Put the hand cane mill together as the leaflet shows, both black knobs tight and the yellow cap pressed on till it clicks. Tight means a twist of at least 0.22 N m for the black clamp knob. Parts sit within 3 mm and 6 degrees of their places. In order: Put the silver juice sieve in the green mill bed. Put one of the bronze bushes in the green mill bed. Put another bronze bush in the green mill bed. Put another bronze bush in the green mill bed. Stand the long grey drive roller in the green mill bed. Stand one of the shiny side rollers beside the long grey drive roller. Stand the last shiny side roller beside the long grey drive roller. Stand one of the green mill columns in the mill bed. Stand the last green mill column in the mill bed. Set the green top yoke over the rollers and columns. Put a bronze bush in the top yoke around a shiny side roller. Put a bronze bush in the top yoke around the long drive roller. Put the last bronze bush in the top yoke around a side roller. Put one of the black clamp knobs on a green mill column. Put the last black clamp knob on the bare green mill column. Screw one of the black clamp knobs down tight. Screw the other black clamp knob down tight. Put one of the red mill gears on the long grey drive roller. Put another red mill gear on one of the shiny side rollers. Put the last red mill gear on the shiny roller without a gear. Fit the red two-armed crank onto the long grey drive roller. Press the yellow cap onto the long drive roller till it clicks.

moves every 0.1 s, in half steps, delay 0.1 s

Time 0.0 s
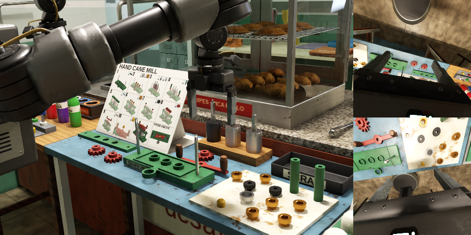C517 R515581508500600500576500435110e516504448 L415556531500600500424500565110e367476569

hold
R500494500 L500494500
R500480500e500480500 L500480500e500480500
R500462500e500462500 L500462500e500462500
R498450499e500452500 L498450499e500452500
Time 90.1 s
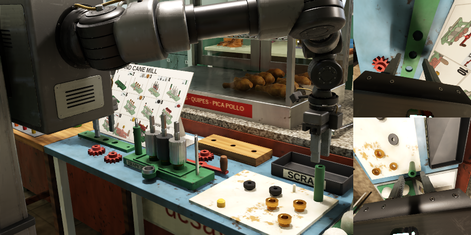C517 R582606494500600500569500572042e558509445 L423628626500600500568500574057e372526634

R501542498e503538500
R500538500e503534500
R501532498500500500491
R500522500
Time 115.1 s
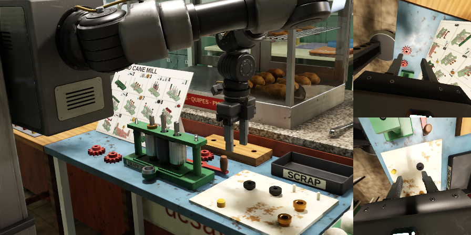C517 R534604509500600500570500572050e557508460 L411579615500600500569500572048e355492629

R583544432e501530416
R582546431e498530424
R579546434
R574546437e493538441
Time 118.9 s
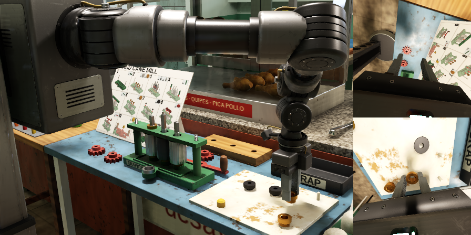C517 R560626487500600500569500572030e557522437 L411579615500600500569500572048e355491629

R422448565e505478558
R421444563e504472565
R422442562e502466571
R423442563e497466580
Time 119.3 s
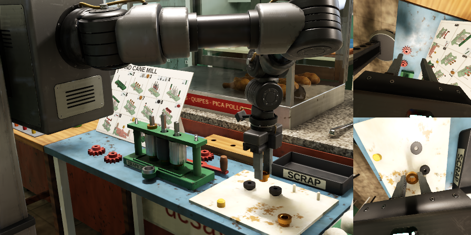C517 R545616500500600500569500572030e558518449 L411579615500600500569500572048e355491629

R422442565e493464584
R423442563e487460587
R423440563e483458586
R425442562e474456591
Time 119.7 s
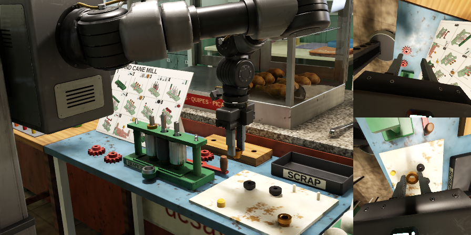C517 R529605513500600500569500572030e557510466 L411579615500600500569500572048e355491629

R423442563e464436593
R422442565e455430594
R419446565e452440588
R419450565e448454584
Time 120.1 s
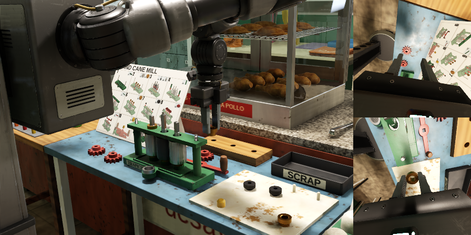C517 R514593526500600500569500572030e550498484 L411579615500600500569500572048e355491629

R421452566
R420458568
R420464568
R425478562
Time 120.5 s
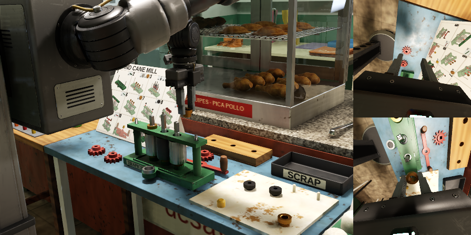C517 R498583539500600500569500572030e539490501 L411579615500600500569500572048e355491629

R434486554
R450496539
R466500526
R484502512
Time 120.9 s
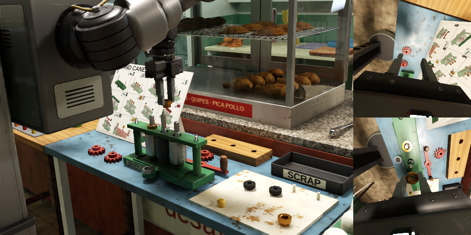C517 R484580550500600499569500572030e528488514 L410580615500600500569500572048e355491629

hold
R500500500
hold
hold
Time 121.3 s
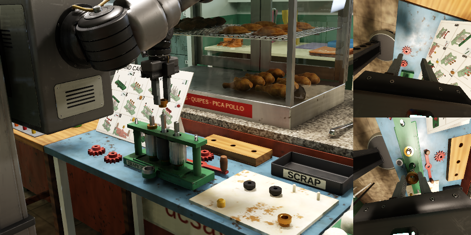C517 R482580552500600500569500572030e526489516 L411579615500600500569500572048e355492629

R500508500
R500516500e498506506
R500528500e498514509
R500534500
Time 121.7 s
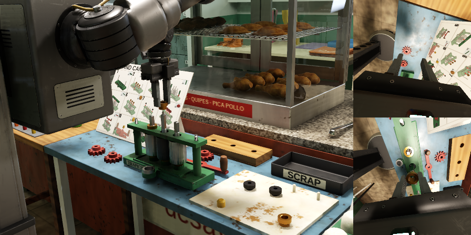C517 R482583552500600500569500572030e526490517 L411579615500600500569500572048e355491629

R500540500
R500542500
R500542500
R498536499
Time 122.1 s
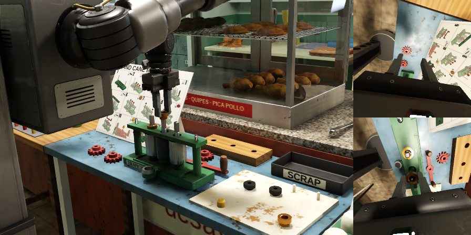C517 R482591552500600500569500572030e526495519 L411579615500600500569500572048e355491629

R500528500
R500522500
R501518498
R501518498
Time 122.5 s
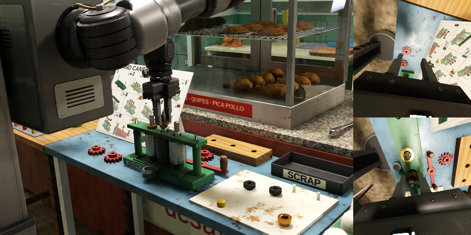C517 R482597552500600500569500572030e527501520 L411579615500600500569500572048e355491629

R500522500
R498526499
R498522499
R500516500
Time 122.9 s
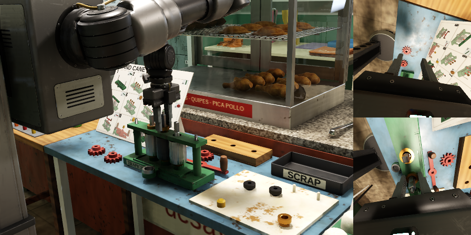C517 R482601552500600500569500572030e527504521 L411579615500600500569500572048e355491629

hold
hold
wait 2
R500500500
hold
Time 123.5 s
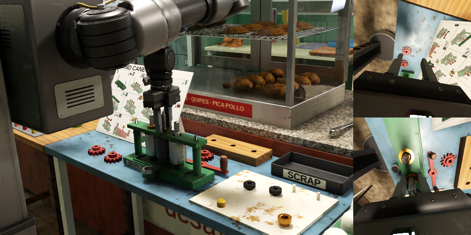C517 R482603552500600500569500572030e527506521 L411579615500600500569500572048e355491629

hold
hold
R500500500500500500515
R500500500500500500512
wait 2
R500492500
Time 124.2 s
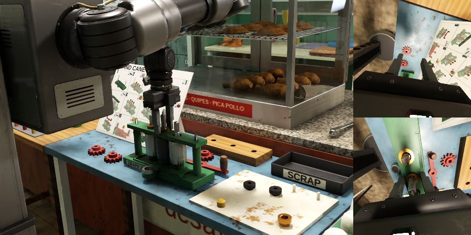C517 R482603552500600500569500572042e527506521 L411579615500600500569500572048e355491629

R500470500
R501444498
R500418497
R509418487
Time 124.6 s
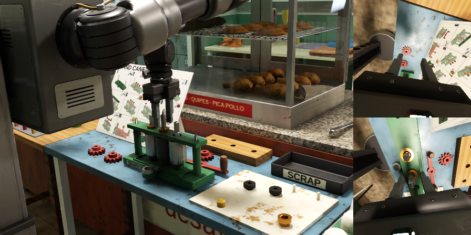C517 R482595552500600500569500572042e527502520 L411580615500600500569500572048e355491629

R533454460
R556496432500502500508e555490437
R571520416e566506425
R572526414
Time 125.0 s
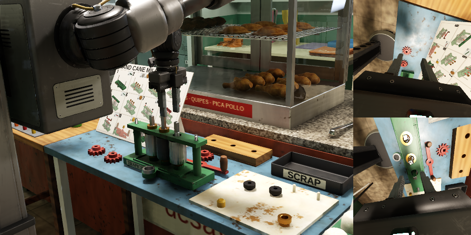C517 R489588543500600500570500572045e533494511 L410579615500600500569500572048e355491629

R572532412
R569532415
R569534415
R571532416
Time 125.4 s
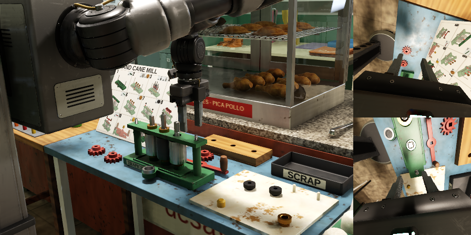C517 R504594526500600500570500572050e546499494 L411579615500600500569500572048e355491629

R569534415e542528394
R569536415e536528386
R569536415e529530379
R570536417e520532380
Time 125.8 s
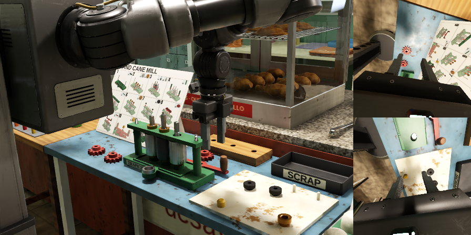C517 R518601508500600500570500572050e555505472 L411580615500600500569500572048e355491629

R571536416
R570538417
R569540415
R568540416
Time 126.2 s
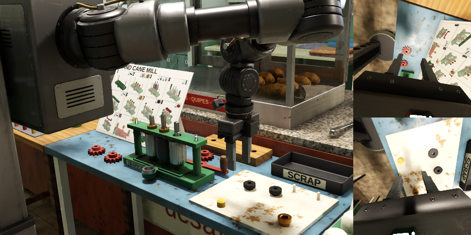C517 R533609491500600500570500572050e558512446 L411579615500600500569500572048e355491629

R567540418
R567542420
R560540428
R551536438
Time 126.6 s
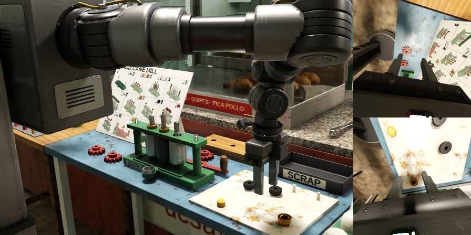C517 R546617475500600500570500572050e554518424 L411579615500600500569500572048e355491629

R537532455
R525524471
R511512488
R503502497
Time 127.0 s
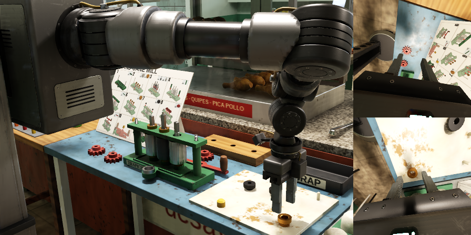C517 R553623466500600500570500572050e551522415 L411579615500600500569500572048e355491629

hold
R500500500
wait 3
R500500503
hold
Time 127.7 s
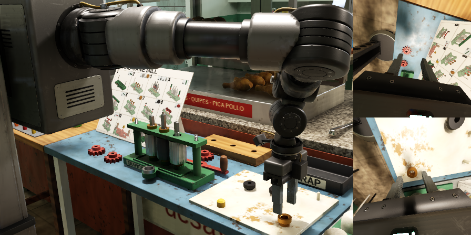C517 R553623466500600500570500572050e551522415 L411579615500600500569500572048e355491629

hold
hold
R501514498
R500528497
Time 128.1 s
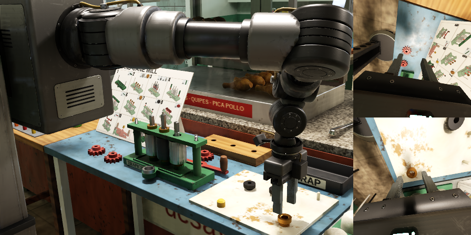C517 R553623467500600500570500572050e551522415 L411579615500600500569500572048e355491629

R500536497
R500532500500500500491
R500524500
R500516500
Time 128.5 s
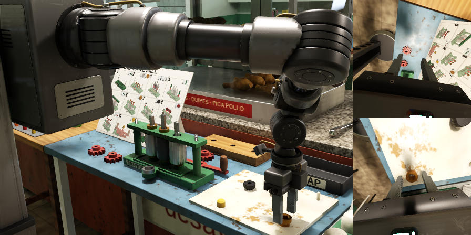C517 R553630466500600500570500572050e552524417 L411579615500600500569500572048e355491629

hold
hold
R498500499
R498500499500500500460
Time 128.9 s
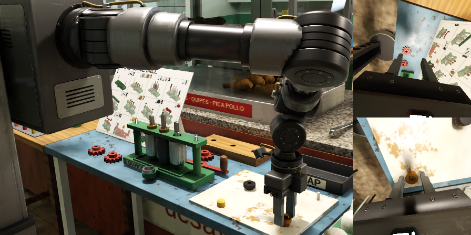C517 R554632466500600500570500572041e552525418 L411579615500600500569500572048e355491629

hold
R500500500
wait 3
R500490500
R497480503
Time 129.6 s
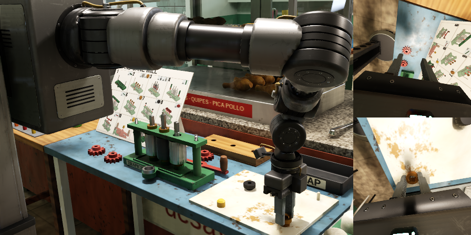C517 R553632466500600500570500572029e552525418 L411579615500600500569500572048e355491629

R487478518
R473478534
R455472554
R446462567
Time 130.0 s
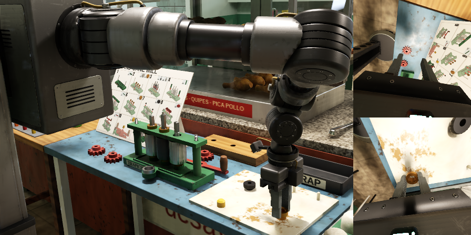C517 R551628470500600500570500571029e553524419 L411579615500600500569500572048e355491629

R441454576
R437448578e523474589
R439446576e516466597
R437444575
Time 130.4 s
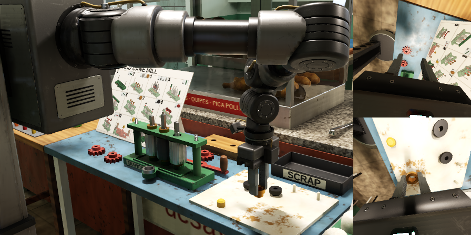C517 R539619484500600500570500572029e557521434 L411579615500600500569500572048e355491629

R439442576
R437442578
R439442576
R437444575e485452609
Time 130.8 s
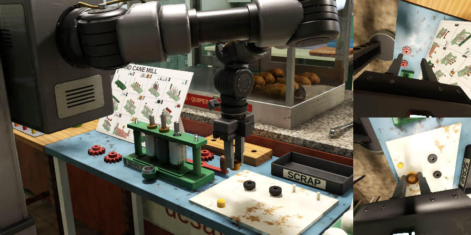C517 R527607500500600500570500572029e558514454 L411579615500600500569500572048e355491629

R436444577e473436610
R436444579e463426609
R437450578e459438599
R436452579e455450594
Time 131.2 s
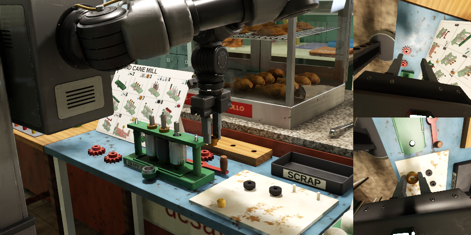C517 R514596515500600500570500572029e553502477 L411580615499600500569500572048e355492629

R435458581e451464593
R436466579e449470586
R440476575
R446486565
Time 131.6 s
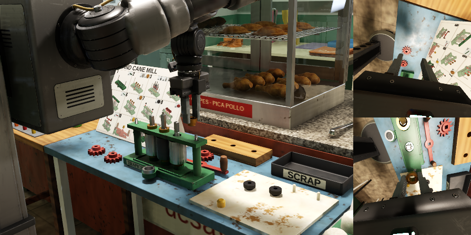C517 R501588531500600500570500572029e543493496 L411579615500600500569500572048e355491629

R459496550
R474502533
R488502516
hold
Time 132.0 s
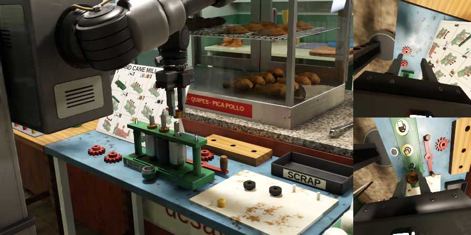C517 R492586542500600500570500572029e536492507 L410580615500600500569500572048e355492629

hold
hold
hold
R498508499
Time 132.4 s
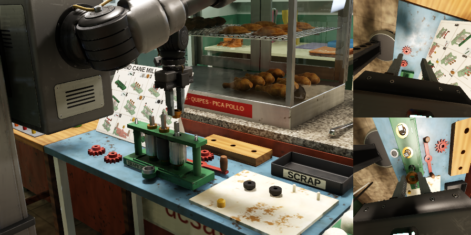C517 R492586543500600500570500572029e535493508 L411579615500600500569500572048e355492629

R498516499
R501524498
R501530498
R500532500
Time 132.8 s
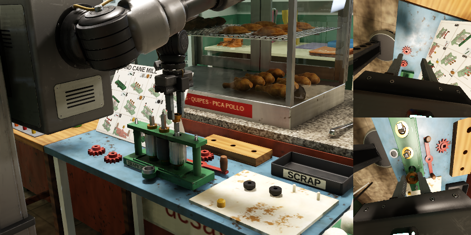C517 R492590543500600500570500572029e536495508 L411579615500600500569500572048e355492629

R500530500
R500524500
R498520499
R498518499
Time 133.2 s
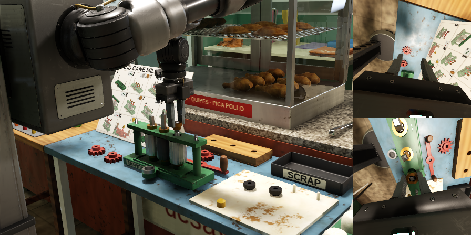C517 R492596543500600500570500572029e536500510 L411579615500600500569500572048e355492629

R500520500
R500524500
R500526500e500514506
R500520500
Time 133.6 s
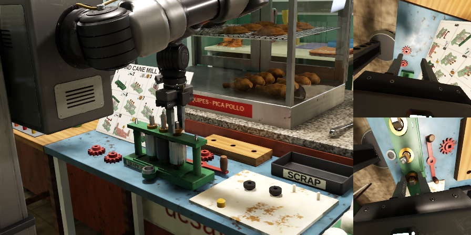C517 R492600543500600500570500572029e536504511 L411579615500600500569500572048e355492629

R500516500
hold
hold
R500500500
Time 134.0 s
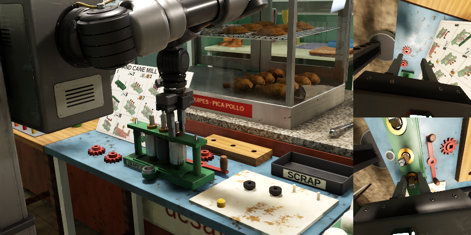C517 R492603543500600500570500572029e536505512 L410579615500600500569500572048e355491630

hold
hold
hold
R500500500500500500514
R500500500500500500513
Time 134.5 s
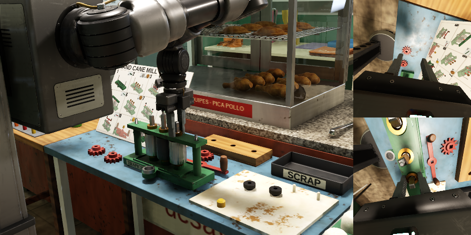C517 R492603543500600500570500572029e536505512 L411579615500600500569500572048e355491629

hold
hold
hold
R500488500
R500474500
